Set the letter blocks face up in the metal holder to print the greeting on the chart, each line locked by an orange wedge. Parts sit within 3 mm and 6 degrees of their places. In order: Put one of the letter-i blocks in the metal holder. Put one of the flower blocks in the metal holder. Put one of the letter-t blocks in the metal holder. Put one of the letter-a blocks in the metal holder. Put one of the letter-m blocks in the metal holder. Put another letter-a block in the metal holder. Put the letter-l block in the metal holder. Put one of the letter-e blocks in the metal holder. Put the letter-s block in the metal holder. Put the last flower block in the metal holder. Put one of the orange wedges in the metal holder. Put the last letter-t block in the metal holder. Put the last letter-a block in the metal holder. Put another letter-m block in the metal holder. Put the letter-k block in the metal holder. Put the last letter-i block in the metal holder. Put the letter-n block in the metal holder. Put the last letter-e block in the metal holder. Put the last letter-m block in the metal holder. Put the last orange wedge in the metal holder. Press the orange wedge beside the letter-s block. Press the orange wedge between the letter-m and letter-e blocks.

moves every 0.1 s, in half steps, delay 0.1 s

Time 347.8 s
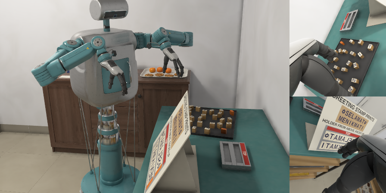C519 R471600572500600500566500425096t515488623i521606624m504606625e389580575 L540599639500600500434500575096t515512623i521394624m504394625e568565714

hold
Lm500502500
Li498500500m500519499
Li496500500m500544485
Li495500500m501556462
Lm502543456
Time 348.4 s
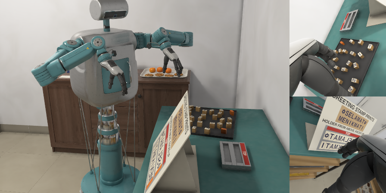C519 R471600572500600500566500425096t515488623i521606624m504606625e389580575 L540599639500600500434500575087t515512623i518395624m504426618e568565714

Li498500500m502519468
hold
Lm500502493
Li500501500m500500495
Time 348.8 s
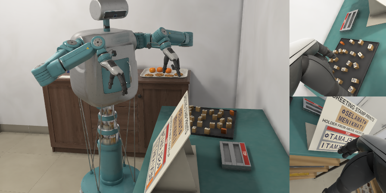C519 R471600572500600500566500425096t515488623i521606624m504606625e389580575 L540599639500600500434500575072t515512623i516395624m506456579e568565714

L504496513501502501500t500494501i500506501m500500496
L513492530504504501500t500489501i499511501
L524484555506506503500t500488501i499514501
L534478582507510504500t500487500i500514500
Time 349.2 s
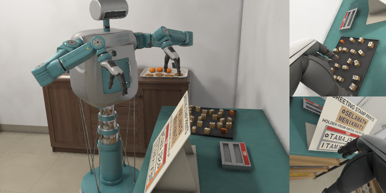C519 R471600572500600500566500425096t515488623i521606624m504606625e389580575 L541599641499600501435499576063t515507624i516401625m506456574e569565717

L541474600510514504500t500488500i500513500
L547470612513516504500t500487500i500512500
L549468616513516504500t500486500i500513500
L550468617513516504500t500488500i500512500
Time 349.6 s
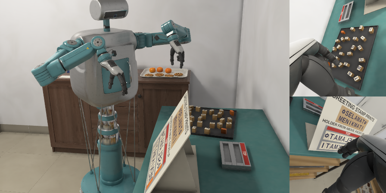C519 R471600572500600500566500425096t515488623i521606624m504606625e389580575 L550592665497600509444491582037t515490624i515420625m506456574e568563741

L550468617513516504500t500490500i500505500
L550468617516516504500t500493500i500504500
L549468613514516503500t500494499i501510498m500500499
L543470604513514504500t500501500i500502500m500499500
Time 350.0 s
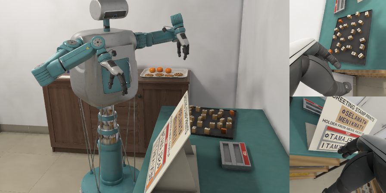C519 R471600572500600500566500425096t515488623i521606624m504606625e389580575 L561586690496598519454482587021t515478624i515428625m506457574e559563767

L536476586511512503500t500498500i500503500m500500501
L527484564508508500500t501486497i501511497m500500498
L517492537506504500500t500499500i500498500m500501500
L507496516i499496501
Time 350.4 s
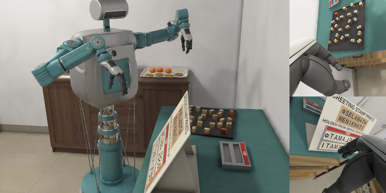C519 R471600572500600500566500425096t515488623i521606624m504606625e389580575 L568581707496597525461476589008t516471623i516438624m506456573e550563778

Lm500500501
hold
Li500499500
B502499500
B506495501
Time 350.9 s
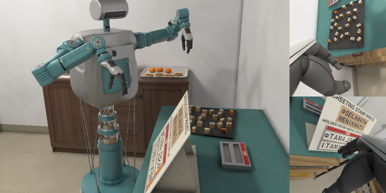C519 R471600572500600500566500425096t515488623i521606624m504606625e389580575 L568581708496597526462475589018t515476624i515431626m506457574e549563779

L500500497 B512490501
B518485501
B523481502
B529477503
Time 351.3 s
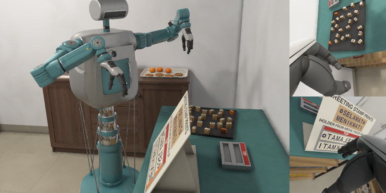C519 R471600566500600500566500425096t515488623i521606624m504606625e389580569 L568581702496597526461475589018t515476624i515430625m506457574e549563773

B534473503
B538469503
B542466503
B546463504
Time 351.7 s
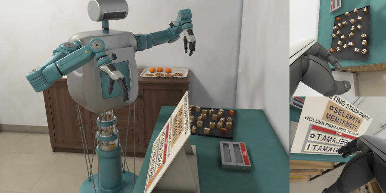C519 R474600547500600500567500425096t515488623i521606624m504606625e391580550 L569581685496597526461475588018t515476624i515430625m506457574e550563755

B549461505
B551459505
B553458504
B554457504
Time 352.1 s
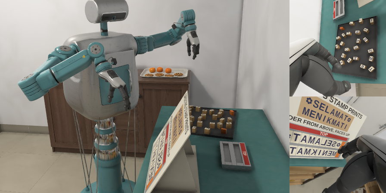C519 R477600520500600500568500426096t515488623i521606624m504606625e395580522 L570581659496597526459475588018t515476624i515430625m506457574e550563729

B554456505
B554456505
B553457505
B552458504
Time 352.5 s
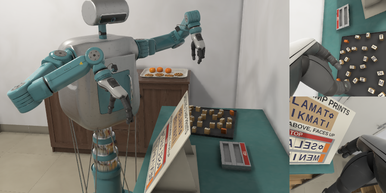C519 R481600490500600500569500427096t515488623i521606624m504606625e398580490 L572581630495597526458475587018t515476624i515430625m506457574e551563700

B550460504
B547462504
B544465504
B540468504
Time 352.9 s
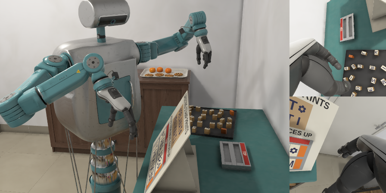C519 R485600461500600500570500428096t515488623i521606624m504606625e402580461 L574581602495597526457475587018t515476624i515430625m506457574e552563672

B535472503
B530475502
B526479502
B521484502
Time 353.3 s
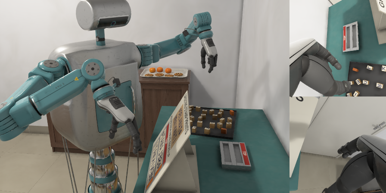C519 R488600441500600500570500429096t515488623i521606624m504606625e406580440 L576581583495597526456475586018t515476624i515430625m506457574e553563653

B515488501
B508493501
hold
hold
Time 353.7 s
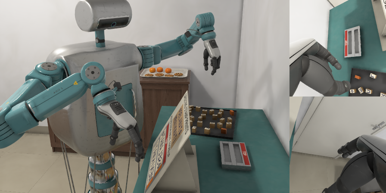C519 R490600432500600500571500429096t515488623i521606624m504606625e407580431 L577581575495597526456475586018t515476624i515430625m506457574e554563644

hold
hold
hold
hold
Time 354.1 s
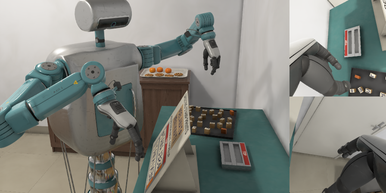C519 R489600433500600500571500429096t515488623i521606624m504606625e407580431 L577581575495597525456475586018t515476624i515430625m506457574e554563645

hold
R500502500 L500502500
R501512499e506524500 L501512499e499506501
R501530499e513550499 L501528499e496514504
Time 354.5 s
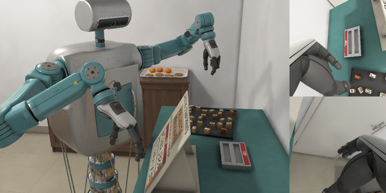C519 R489600433500600500571500429096t515488623i521606624m504606625e407580431 L577581575495597525456475586018t515476624i515430625m506457574e554563645

R501546499e514566498 L501544499e490520506
R501554499501500501500e511572498 L501554499501500501500e484520509
R500548500e513566497 L500548500e484518509
R499542501e512560495 L500542500e485518508
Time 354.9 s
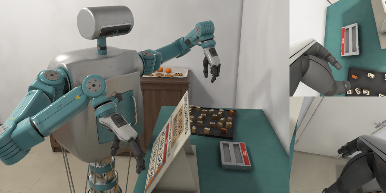C519 R490610432499600501571501429096t515488623i521606624m504606625e410593431 L577591575494596526456474586018t515476624i515430625m506457574e552566646

R500540500e512558495 L500540500e483514507
R500534500e514556495 L499534501e480510507
R499518501499500499500e519546494 L497520503499500499500e480506504
Le484496503
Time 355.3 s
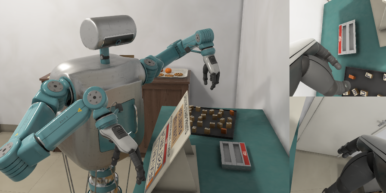C519 R490618432500600501571501429096t515488623i521606624m504606625e412606430 L577599575494596526456474586018t515476624i515430625m506457574e548569647

hold
hold
hold
hold
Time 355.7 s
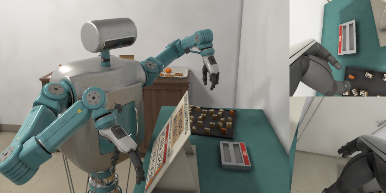C519 R489618433500600500571500429096t515488623i521606624m504606625e413608429 L577599575495597525456475586018t515476624i515430625m506457574e546569648

L500500500 E508500
E531501
E564503
E596505
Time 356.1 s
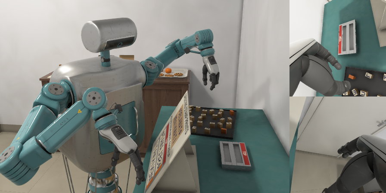C519 R489618433500600500571500429096t515488623i521606624m504606625e413608429 L577599575495597525456475586018t515476624i515430625m506457574e546569648

E617506
E624506
E613505
E587504
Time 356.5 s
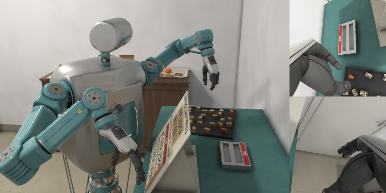C519 R489618433500600500571500429096t515488623i521606624m504606625e413608429 L577599575495597525456475586018t515476624i515430625m506457574e546569648

E552502
hold
hold
hold
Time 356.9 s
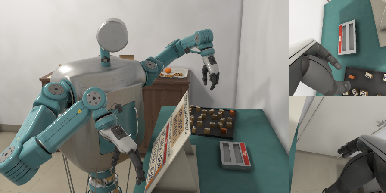C519 R489618433500600500571500429096t515488623i521606624m504606625e413608429 L577599575495597525456475586018t515476624i515430625m506457574e546569648

hold
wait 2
L505496512502502500500
L511492529504504500500
L519486554506508503500
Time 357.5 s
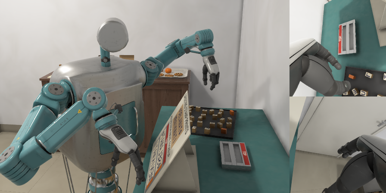C519 R489618433500600500571500429096t515488623i521606624m504606625e413608429 L577599576495596526456474586018t515476624i515430625m506457574e546569648

L526482573508510503500
L532478589510512501500
L535474599510514501500
L537474604512516501500
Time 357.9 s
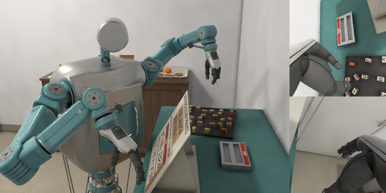C519 R489618433500600500571500429096t515488623i521606624m504606625e413608429 L583595591496595531463469588018t515476624i515430625m506457574e539567651

L537474602512516501500
L534476593512514501500
L529478581512512501500e492480497
L523484560510508501500e492474495
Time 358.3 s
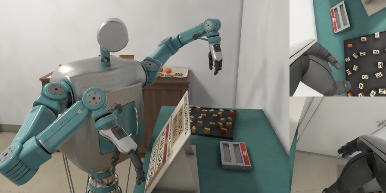C519 R489618433500600500571500429096t515488623i521606624m504606625e413608429 L590589613498592538473463589018t515476624i515430625m506457574e536566653

L515490539506506501500e492476495
L508496521e494486497
L503498506502500498500
hold
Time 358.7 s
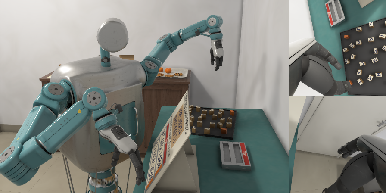C519 R489618433500600500571500429096t515488623i521606624m504606625e413609429 L594587622500591542478459588018t515476624i515430625m506457574e534562652

hold
L503516494498508500500
L505534490492518501500
L512564483486534503500
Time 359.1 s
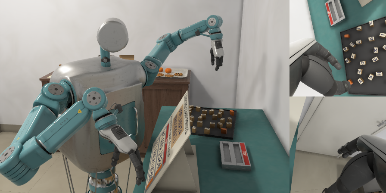C519 R489618433500600500571500429096t515488623i521606624m504606625e414608429 L594588622501591542479459589018t515476624i515430625m506457574e534562652

L516588475480548504500
L521606470477556506500
L523612468475560510500
L523616468477562512500
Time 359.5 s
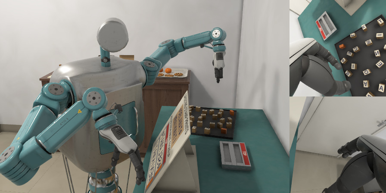C519 R489618433500600500571500429096t515488623i521606624m504606625e413608429 L598606617509596528510471595018t515476624i515430625m506457574e537570653

L525614468479562514500
L523606470481558514500
L520592474485550515500
L514570481491538511500
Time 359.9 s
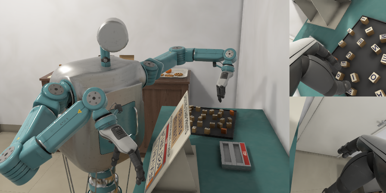C519 R489618433500600500571500429096t515488623i521606624m504606625e413608429 L603630609507600507553490584018t515476624i515430625m506457574e550578647

L511554485495528508500
L507540491497518506500
L505532494498510504500
L502518498
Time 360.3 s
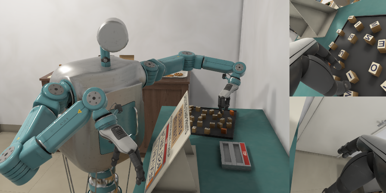C519 R489618433500600500571500429096t515488623i521606624m504606625e413608429 L605643605500600501571499570018t515476624i515430625m506457574e559584639

L500506500
hold
hold
L494510497
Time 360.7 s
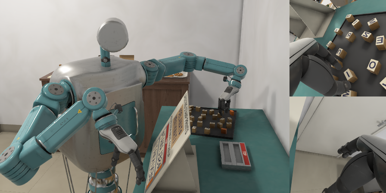C519 R489618433500600500571500429096t515488623i521606624m504606625e413608429 L605645605500600500572500569018t515476624i515430625m506457574e560584638

L490522495
L489528493500498500500
L491528493
L494524497
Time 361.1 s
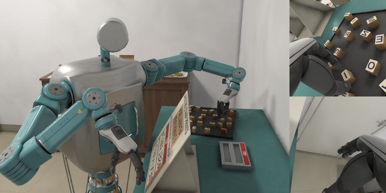C519 R489618433500600500571500429096t515488623i521606624m504606625e413608429 L604649604500600501572500570018t515476624i515430625m506457574e560584639

L498520500t500498500i500503500
L500514500t500495500i500505500
hold
Lt500496500i500505500
